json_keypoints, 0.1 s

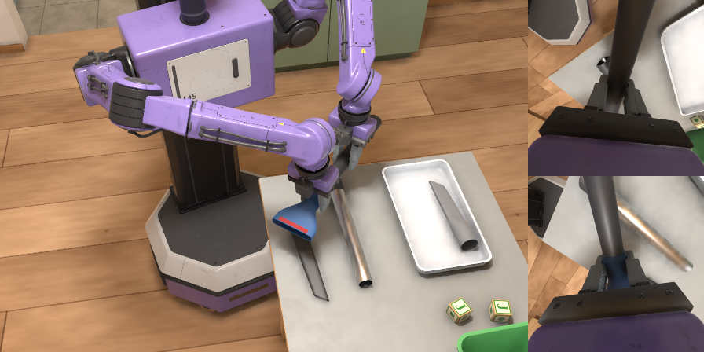R 498 97 98, -7 12 -99, 83 55 0, 35. L 422 211 99, 6 -10 -99, 83 55 0, 31. Base. Camera 1190 -280 1111, -60 23 -76, 39 92 -3
{"right": {"points": [506.4, 83.1, 216.9, 474.7, 81.9, 97.9, 520.7, 112.5, 98.1]}, "left": {"points": [414.6, 222.8, 217.9, 443.6, 224.9, 98.7, 401.0, 196.7, 98.8]}, "base": [0.0, 0.0, 0.000]}

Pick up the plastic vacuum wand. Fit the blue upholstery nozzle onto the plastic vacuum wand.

{"right": {"points": [506.3, 83.1, 216.2, 465.7, 75.8, 97.2, 529.3, 118.1, 97.4]}, "left": {"points": [414.1, 223.7, 218.9, 430.8, 216.5, 99.8, 414.0, 205.3, 99.9]}}
